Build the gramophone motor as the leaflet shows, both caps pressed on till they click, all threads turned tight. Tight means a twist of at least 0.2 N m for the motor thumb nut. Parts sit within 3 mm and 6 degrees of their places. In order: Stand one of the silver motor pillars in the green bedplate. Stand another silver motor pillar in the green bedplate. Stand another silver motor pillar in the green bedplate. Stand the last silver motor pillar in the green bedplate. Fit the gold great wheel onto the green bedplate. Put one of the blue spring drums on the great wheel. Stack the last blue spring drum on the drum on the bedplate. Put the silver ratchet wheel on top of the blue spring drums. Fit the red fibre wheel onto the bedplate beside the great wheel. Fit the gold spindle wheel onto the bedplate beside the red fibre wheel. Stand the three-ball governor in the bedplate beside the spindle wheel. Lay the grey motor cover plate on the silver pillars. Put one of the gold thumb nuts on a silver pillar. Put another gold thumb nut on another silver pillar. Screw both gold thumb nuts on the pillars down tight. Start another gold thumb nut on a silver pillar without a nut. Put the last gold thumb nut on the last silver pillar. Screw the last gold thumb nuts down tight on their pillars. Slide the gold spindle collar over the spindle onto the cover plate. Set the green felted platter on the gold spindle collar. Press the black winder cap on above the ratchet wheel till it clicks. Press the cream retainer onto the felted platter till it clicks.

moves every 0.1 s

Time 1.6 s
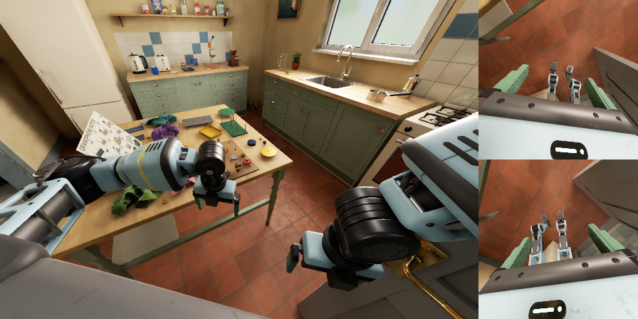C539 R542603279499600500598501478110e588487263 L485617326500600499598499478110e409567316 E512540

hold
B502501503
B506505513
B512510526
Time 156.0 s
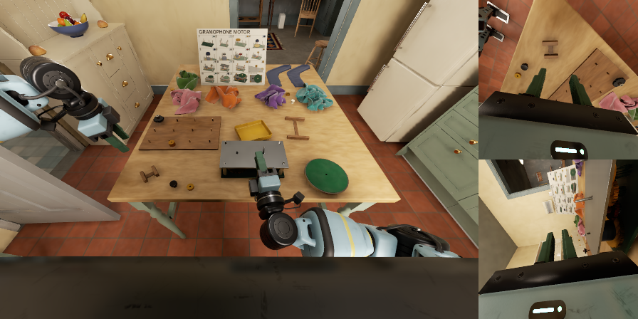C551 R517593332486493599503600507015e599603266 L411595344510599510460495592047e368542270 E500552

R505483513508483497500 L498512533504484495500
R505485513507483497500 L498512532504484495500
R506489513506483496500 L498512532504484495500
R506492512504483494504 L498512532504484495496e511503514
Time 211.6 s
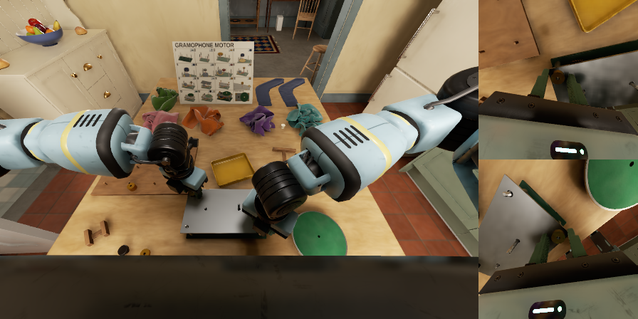C551 R517614284500600500587500451036e588535301 L466615309500600500593500464036e391545294 E500552

R500500500500456500500 L500500500500450500500e499503500
R500500500500456500500 L500500500500450500500
R500500500500456500500 L500499500501450500500
R501498500499459500500e498492500 L500500500501450499500e499502499
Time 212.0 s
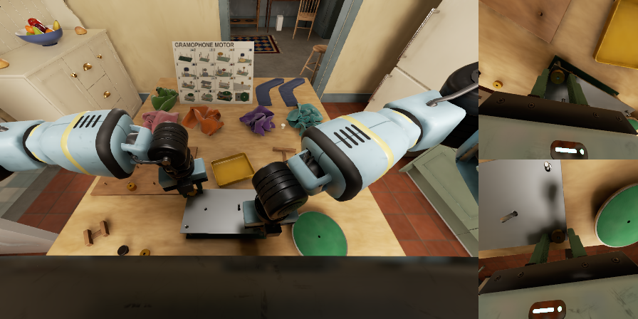C551 R517614283500600500599500515036e587533301 L466615308500600500593500538036e391547294 E500552

R501487500499474500500 L500500500500450499500
R503476502500490500500 L499500500500450500500
R513474507500493499500 L500500500500450500500
R524480512500490498500 L500500499501450499500
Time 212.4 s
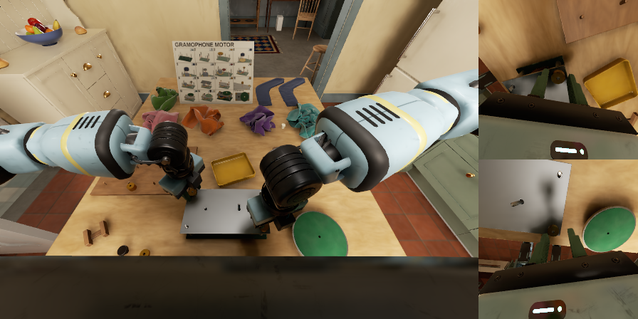C551 R521604285501600500593499536036e591526299 L466615308500600500541500591036e391548293 E500552

R533490517499486498500 L500500500501450499500e498502498
R539499520499483498500 L500500500500451500500
R543503521499482498500 L501500501500451500500
R543504521499482498500 L501501500500450500500
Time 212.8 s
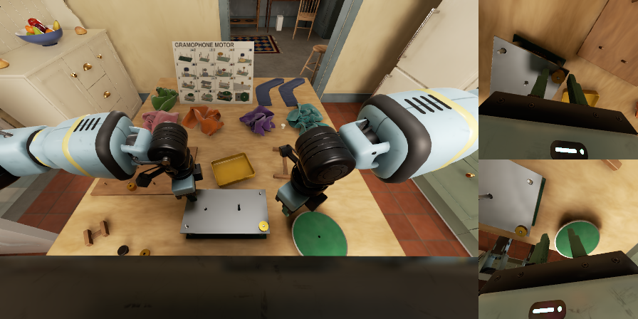C551 R538604294503600499582498558036e608526290 L466615308500600500468500595036e391550293 E500552

R543503522500482497500e533501477 L500500500501450500500e498504499
R543502522500482497500e530501476 L500500500501450499500
R543502522499481497500e526503477 L500500500500450499500
R542503522499481497500e524505478 L500499500500454500500
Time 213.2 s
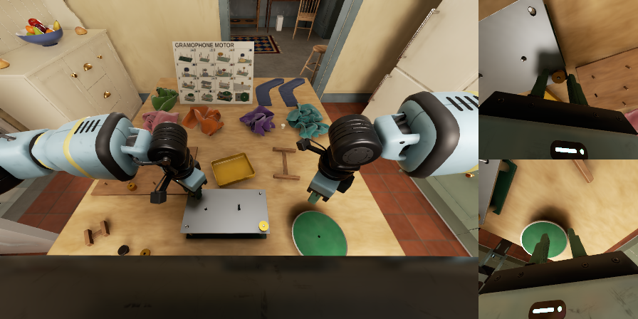C551 R557605303507600500562496578036e621527280 L466615309500600500412500548036e390553293 E500552

R542503522500482498500e521506478 L499490499500471500500
R543503522500482498500e521504477 L499481498500489500500
R543503522500481497500 L498480495500496500500
R542503521499481497500 L496486491500495500500
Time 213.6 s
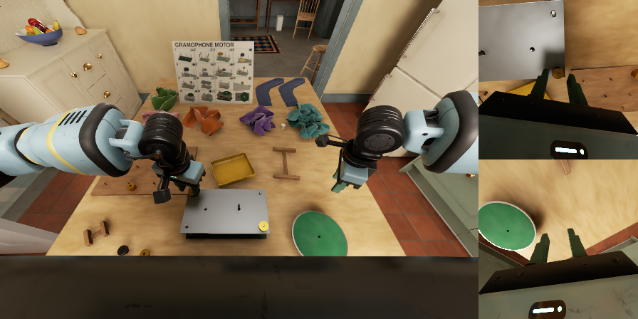C551 R576606313510599502538495592036e630529270 L465608307500600500404500529036e390550292 E500552

R542503522499482498500 L494494488500490500500
R542503522500482498500 L494500486500486500500
R543503522500482497500e507502489 L493504484500485500500
R543502522500482497500 L492507483500485500503
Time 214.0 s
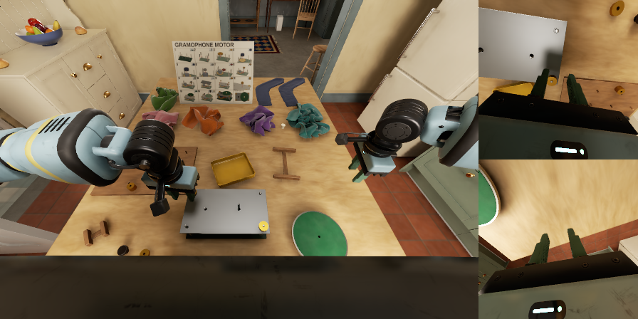C551 R595607322513599504512495599036e635531263 L462608301500600500400500509037e386550290 E500552

R542502523500481498500 L492509482500485500500
R542503522499481498500 L492508484500486500500
R542503522499482497500 L495505490500492500500
R542503523500482497500e501500498
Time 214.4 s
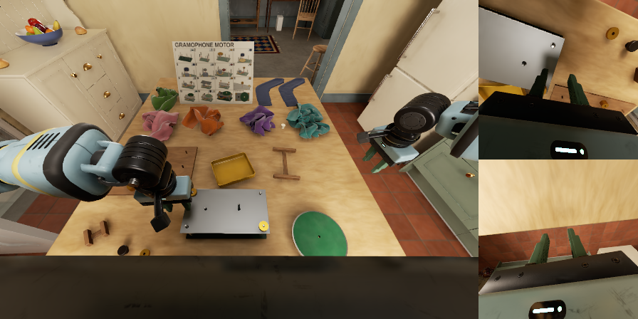C551 R614609332514599506484496599036e637533260 L459611295500600500400500493039e383553287 E500552

R542503523500481498500
R542502523500481498500
R542504522500482497500
R542503523500482497503
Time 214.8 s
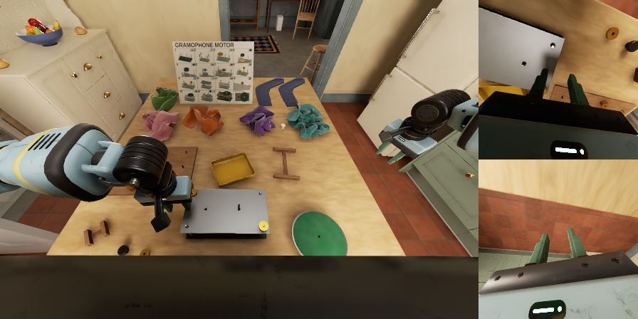C551 R633610341515598510458497590037e636535262 L459611295500600500400500493039e383553287 E500552

R542502523499481498500
R541502522499481498500e491504515
R540503522500482498500e489505517
R536502520500484498500 Le500497501
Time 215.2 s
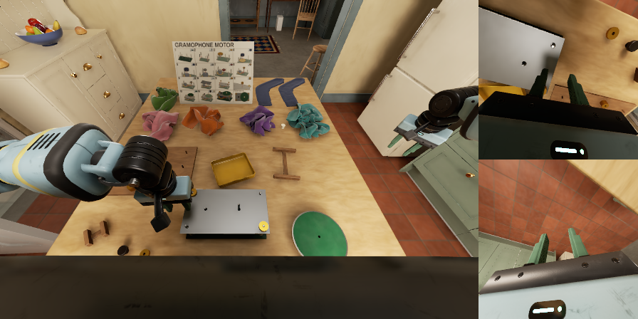C551 R651611350515598513435500576039e632537268 L459611295500600500400500493039e383553286 E500552

R522502512500490498500
hold
hold
hold
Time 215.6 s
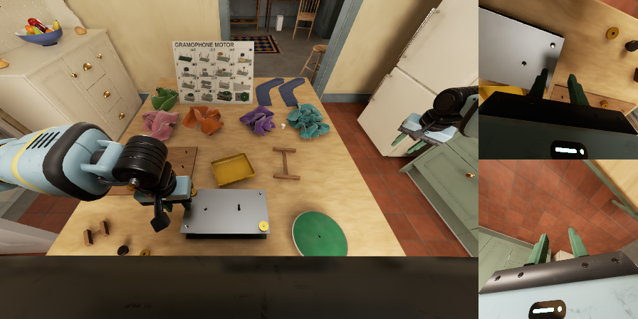C551 R655611352515598514430500572039e630539271 L459610295500600500400500493039e383552287 E500552

B500500501
B502497509
B505493524
L501500501 B507488541
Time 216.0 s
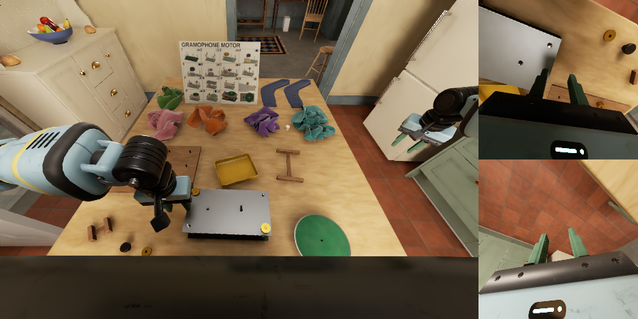C551 R655611352515598514430500572039e631539269 L459611295500600500400500493039e384552288 E500552

B510484555
B512481564
B512481567
B512482564
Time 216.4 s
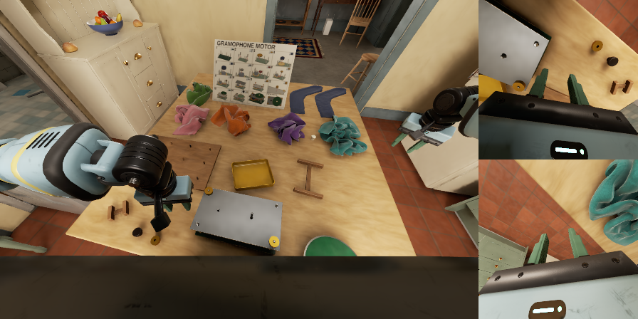C551 R654612352515598514430500572039e630539267 L459610295500600500400500493039e383552289 E500552

B510484557
B508487546
B505491531
B502496513
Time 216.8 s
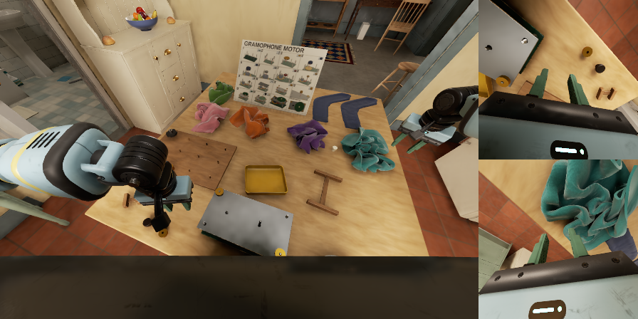C551 R654612352515598514430501572039e630539270 L459610295500600500400500493039e383552287 E500552

hold
B500500501
B501499504
B501498506
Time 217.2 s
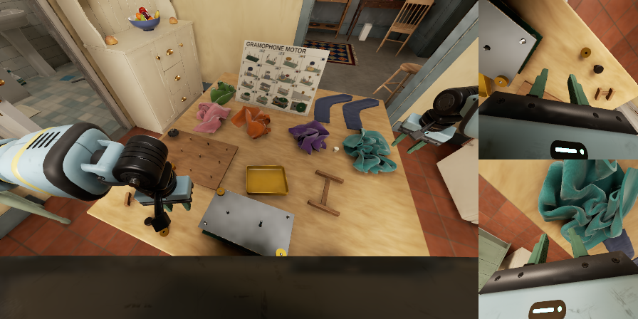C551 R655611352515598514430500572039e630539271 L459610295500600500400500493039e383552287 E500552

B501498507
B502497509
B502497510
B502496512
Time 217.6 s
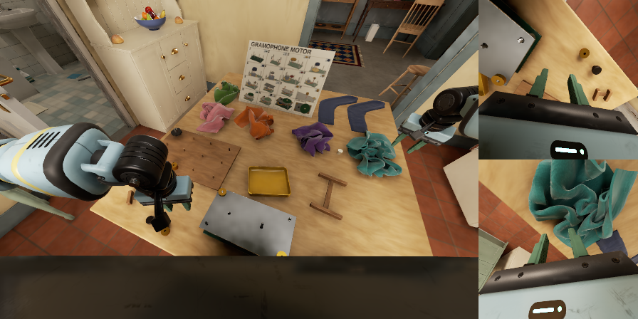C551 R655611352515598514430500572039e630539271 L459610295500600500400500493039e383552287 E500552

B502496513
B502496514
B503496515
B503495516
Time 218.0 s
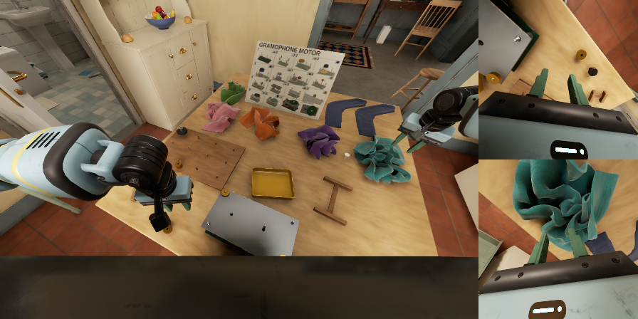C551 R655611352515598514430500572039e630539270 L459610295500600500400500493039e383552287 E500552

B503495516
B503495516
B503495517
B503495518
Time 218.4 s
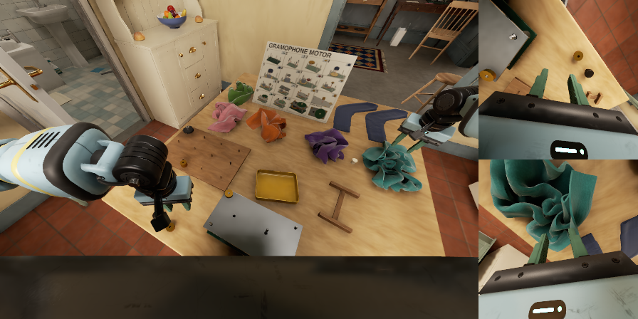C551 R655611352515598514430500572039e630539270 L459610295500600500400500493039e383552287 E500552

B503495518
B503495517
B502495517
B502495516
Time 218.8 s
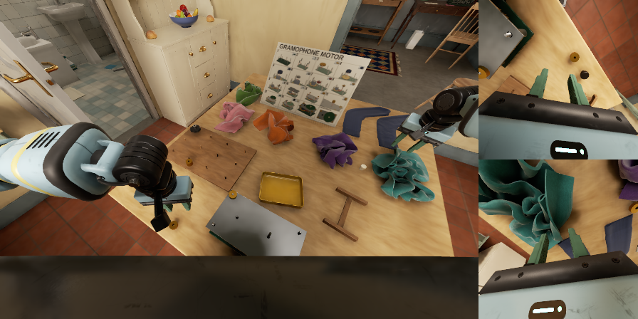C551 R655611352515598514430500572039e630539270 L459610295500600500400500493039e383552287 E500552

B503495516
B503496515
B503496514
B502496513
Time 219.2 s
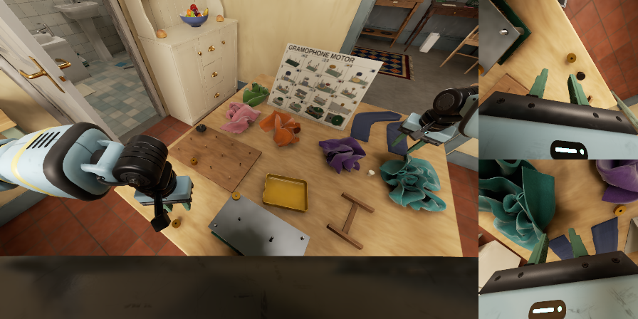C551 R655611352515598514430500572039e630539270 L459611295500600500400500493039e383552287 E500552

B502496512
B502497510
B501498509
B501498508
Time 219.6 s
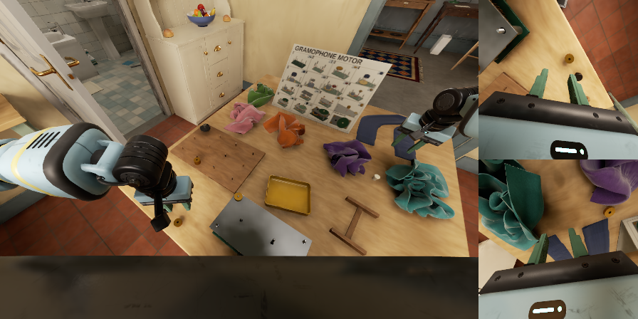C551 R655612352515598514430500572039e630539271 L459611295500600500400500493039e383552287 E500552

B501498506
B501499504
hold
hold
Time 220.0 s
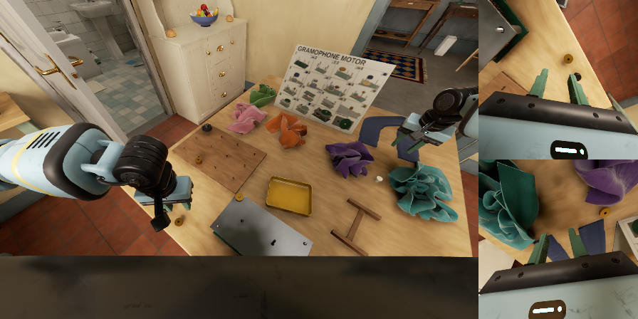C551 R655611352515598514430500572039e630539271 L459610295500600500400500493039e383552287 E500552

B500499501
hold
B500499502
B500499503
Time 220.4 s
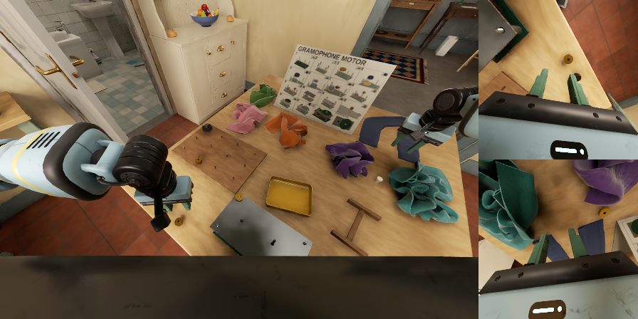C551 R654611352515598514430500572039e630539271 L459610295500600500400500493039e383552287 E500552

B501499504
B501499504
B501499504
B501499505
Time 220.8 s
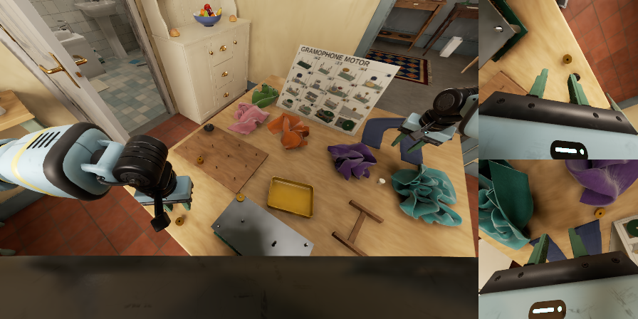C551 R655611352515598514430500572039e630539271 L459610295500600500400500493039e383552287 E500552

B501498506
B501498507
B501498507
B501498507
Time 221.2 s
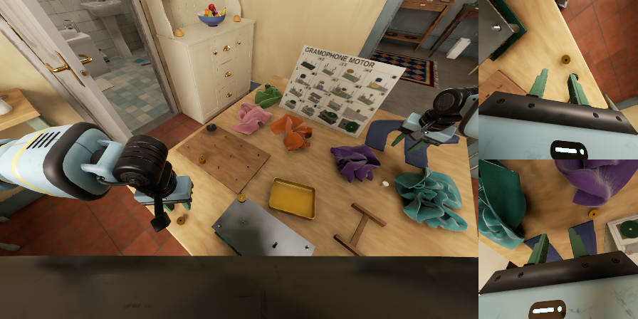C551 R655611352515598514430500572039e630539271 L459610295500600500400500493039e383552287 E500552

B501498508
B501497508
B502497508
B502497508
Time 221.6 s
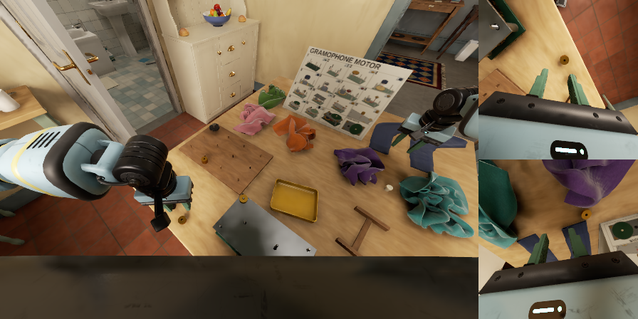C551 R655611352515598514430500572039e630539271 L459610295500600500400500493039e383552287 E500552

B501498509
B501498509
B502498509
B502497509
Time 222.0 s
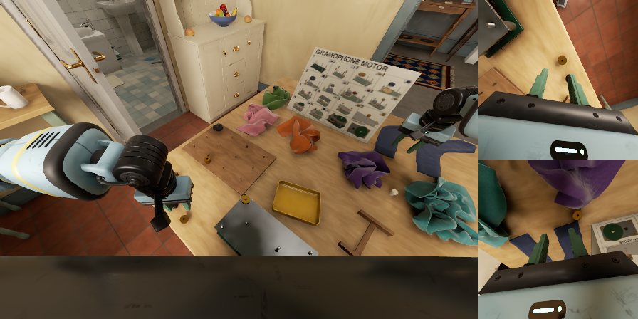C551 R655611352515598514430500572039e630539271 L459610295500600500400500493039e383552287 E500552

B501497509
B501497508
B501498508
B501498508
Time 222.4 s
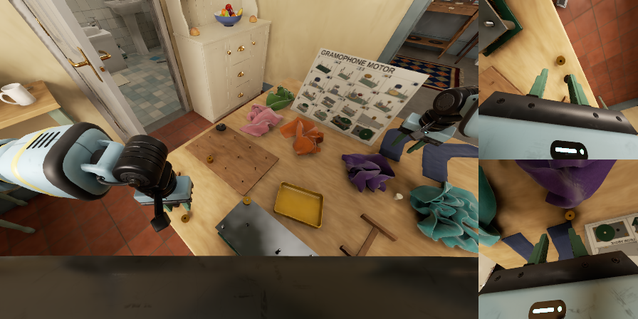C551 R655611352515598514430500572039e630539271 L459610295500600500400500493039e383552287 E500552

B502498508
B502498507
B501498506
B501498506
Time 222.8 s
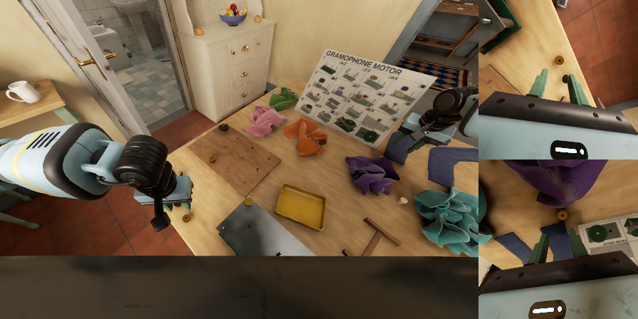C551 R655611352515598514430500572039e630539271 L459611295500600500400500493039e383552287 E500552

B501498506
B501498505
B500499504
B500499503
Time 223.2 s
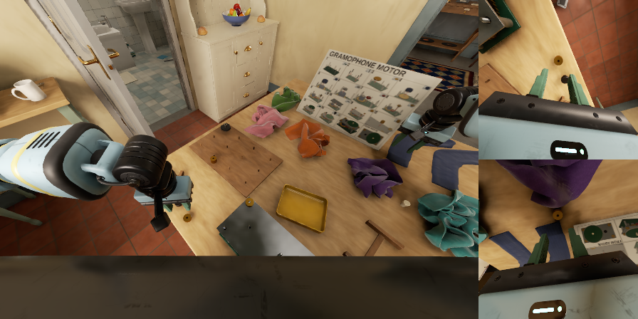C551 R654612352515598514430500572039e630539271 L459610295500600500400500493039e383552287 E500552

B500499503
hold
B501500501
hold
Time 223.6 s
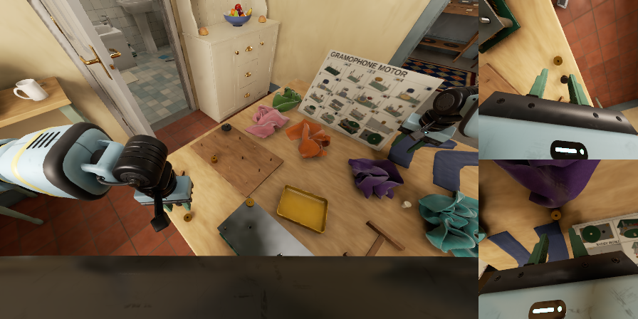C551 R655611352515598514430500572039e630539271 L459610295500600500400500493039e383552287 E500552

hold
hold
hold
R500513499 L500510500
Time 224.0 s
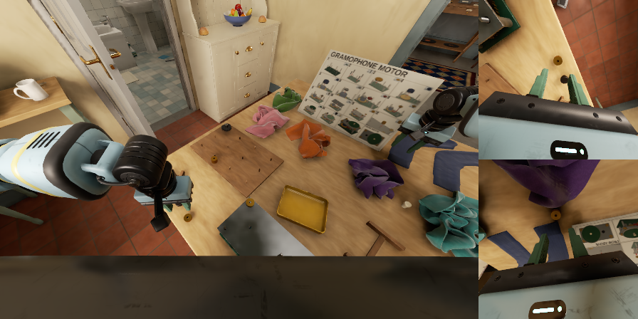C551 R655612352515598514430500572039e630539271 L459611295500600500400500493039e383552287 E500552

R501528499 L500521500
R501537499 L501530500
R501537499 L501533501
R501531499 L500533500
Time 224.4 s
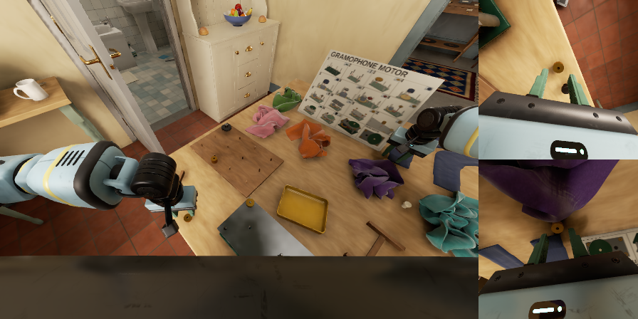C551 R655627351515598514430501572039e628546273 L460624295500600500400500493039e384558286 E500552

R500522500 L500528500
R500512500 L500522500e502508499
L500517500
L500510500
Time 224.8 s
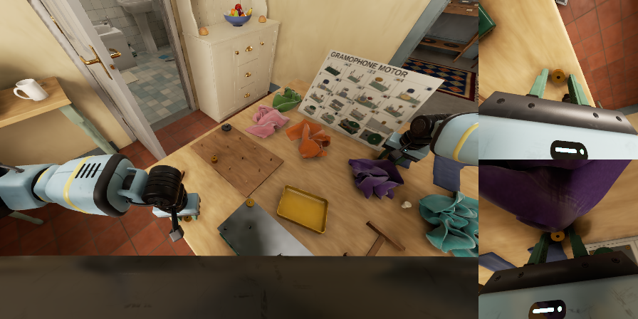C551 R655632352515598514430500572039e627549275 L460633295500600500400500493039e384563285 E500552

hold
hold
R500500500500500500494 L500499500500500500494
hold
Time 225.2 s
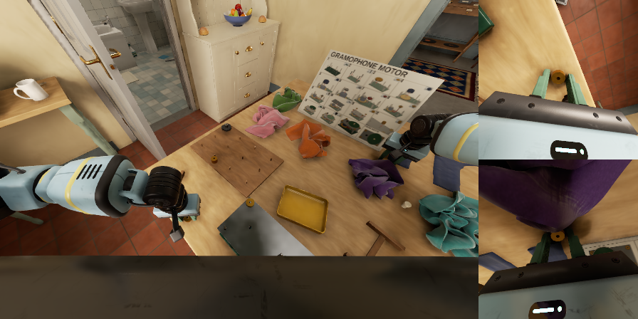C551 R655632352515598514430500572033e627549275 L460633295500600500400500493033e384563285 E500552

R500500500500500500494 L500500500500500500494
hold
R500500500500500500494 L500500500500500500494
hold
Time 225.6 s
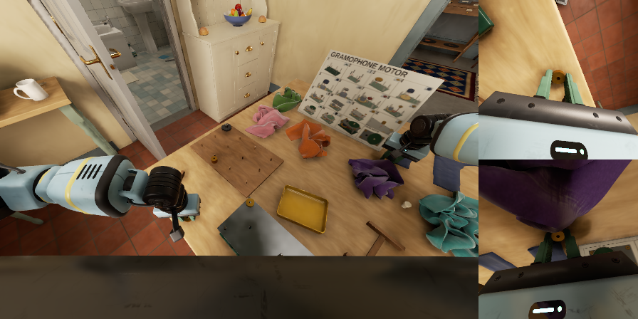C551 R655632352515598514430500572024e627549275 L460633295500600500400500493025e384563285 E500552

R500500500500500501494
L500500500500500500494
hold
hold
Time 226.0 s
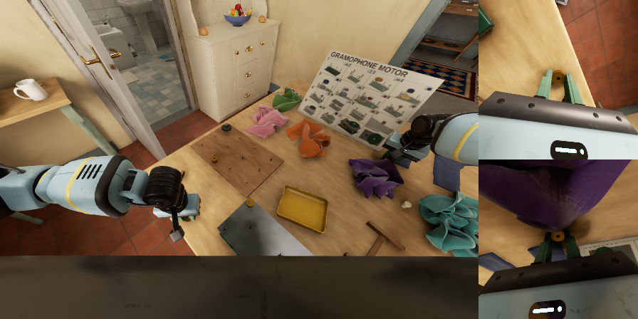C551 R655632352514598514430500572023e627550275 L460633295500600500400500493024e384563285 E500552

R501491501 L500488500
R502480502e502487499 L500475500
R501465502 L500464500
R497456499 L500458499
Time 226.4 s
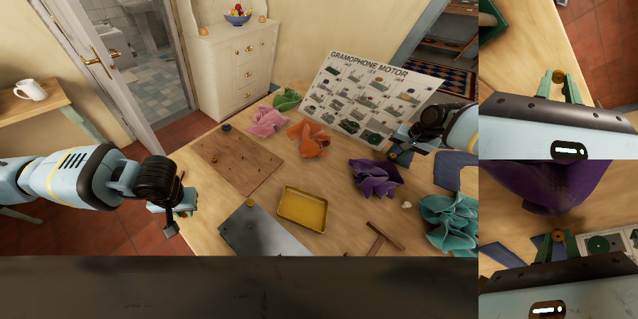C551 R655621352514598515430500572023e628545274 L460621295500600501400500493024e384559286 E500552

R483459494500496500500 L500455500e498475504
R468469490500491500500 L498456501499499500500
R456482487500487500500 L493463505499495500500
R449492485500486500500e510490484 L487472509500490500500
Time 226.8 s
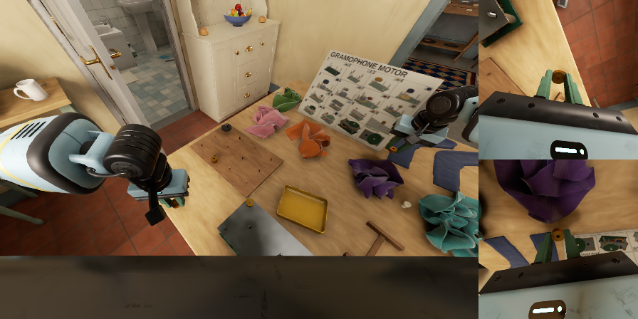C551 R640609348513598517421500561023e634536265 L458604297500600500401500488024e382549286 E500552

R447497485499486500500e506491488 L485480511500488500500
R447497485499485501500 L486485510500489500500
R447497485500485501500 L491492506
R447497485500485500500 L497498502500498500500
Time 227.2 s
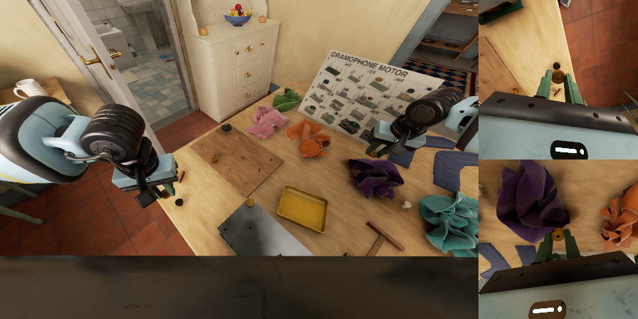C551 R617607342509598519409500542023e636534261 L453599300500600500403500476024e378546283 E500552

R447497485500485500500e498495503 L500500501
R447497485499486501500e496494506
R447497484499486501500e494494509
R448496485500485500500e492495512
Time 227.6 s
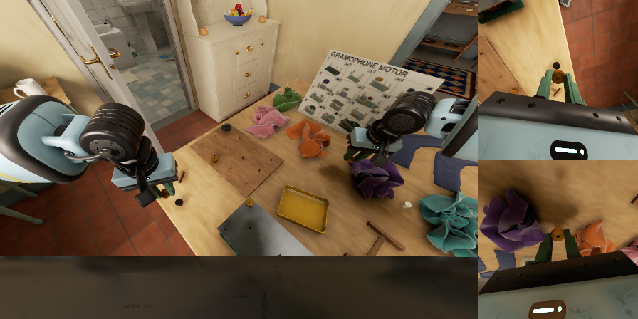C551 R594606335505598520402500521023e635532263 L453599300500600500403500475024e378546283 E500552

R448496485500485500500e490493514
R448498484499486501500e488495517
R447497485500486501500e484493520
R447498484500485500500e482494522
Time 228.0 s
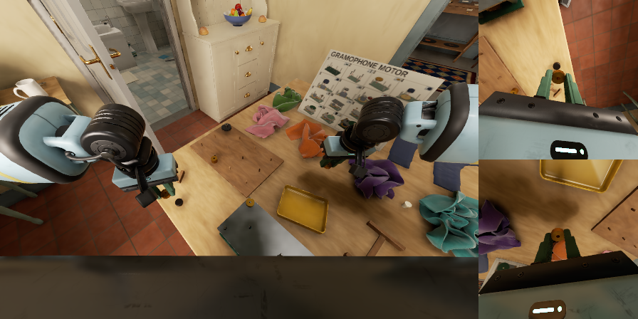C551 R570605329500598521400500499023e629529271 L453599300500600500403500475024e378546283 E500552

R447494485500485500500e478492524
R448497484499486500500e476495525
R448496485500486501500e472493525
R448497485500485501500e469492525
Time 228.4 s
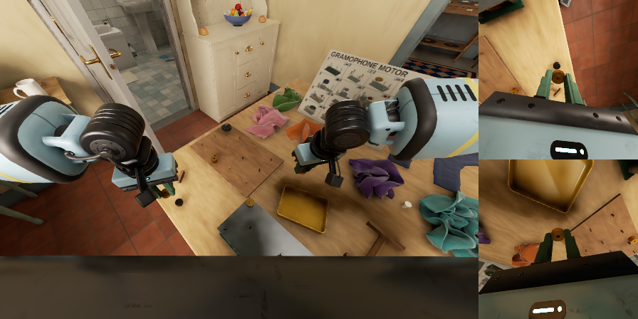C551 R547603322495598520403500477023e619526282 L453599300500600500403500475024e378546283 E500552

R448497485500485501500
R448497484500486500500
R447496484500486500500
R448497484500485500500e460496521
